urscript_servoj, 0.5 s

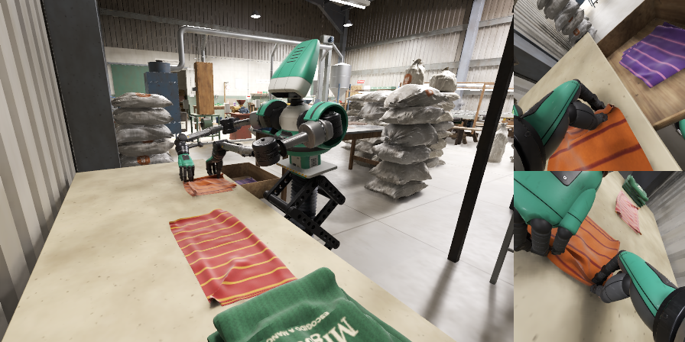R joints 75 58 -76 79 -63 70 102, 519 -255 837, 1 2 -100, 1 100 2, 0, tips 17 33 125, 21 47 125, 8 48 125, -12 47 122, -28 49 109. L joints 80 -2 -91 81 77 -49 -8, 372 -253 840, 0 -3 -100, 0 100 -3, 0, tips 15 -35 125, 22 -50 125, 7 -49 125, -13 -48 123, -27 -49 110. Torso joints 230. Base. Camera 821 996 1268, -47 -84 -29, -88 48 1
servoj([1.3053, 1.0072, -1.3329, 1.3844, -1.1067, 1.2174, 1.7741]) # right
rq_move(255) # right
set_thumb([0.017, 0.033, 0.125]) # right
set_index([0.021, 0.047, 0.125]) # right
set_middle([0.008, 0.048, 0.125]) # right
set_ring([-0.012, 0.047, 0.122]) # right
set_little([-0.028, 0.049, 0.109]) # right
servoj([1.3962, -0.0429, -1.5862, 1.4154, 1.3438, -0.8533, -0.1355]) # left
rq_move(255) # left
set_thumb([0.015, -0.035, 0.125]) # left
set_index([0.022, -0.050, 0.125]) # left
set_middle([0.007, -0.049, 0.125]) # left
set_ring([-0.013, -0.048, 0.123]) # left
set_little([-0.027, -0.049, 0.110]) # left
set_torso([0.230])
set_base([0.000, 0.000, 0.0000])

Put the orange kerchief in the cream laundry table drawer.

servoj([1.3713, 1.0220, -1.3113, 1.4508, -1.1114, 1.2636, 1.8687]) # right
rq_move(254) # right
set_thumb([0.020, 0.074, 0.104]) # right
set_index([0.018, 0.026, 0.113]) # right
set_middle([0.005, 0.037, 0.119]) # right
set_ring([-0.012, 0.048, 0.122]) # right
servoj([1.4687, 0.0091, -1.5504, 1.5084, 1.3841, -0.9057, -0.0919]) # left
set_thumb([0.020, -0.077, 0.103]) # left
set_index([0.018, -0.028, 0.115]) # left
set_middle([0.005, -0.038, 0.119]) # left
set_ring([-0.013, -0.047, 0.122]) # left
set_little([-0.028, -0.049, 0.110]) # left
set_torso([0.229])
set_base([0.000, 0.000, -0.0001])
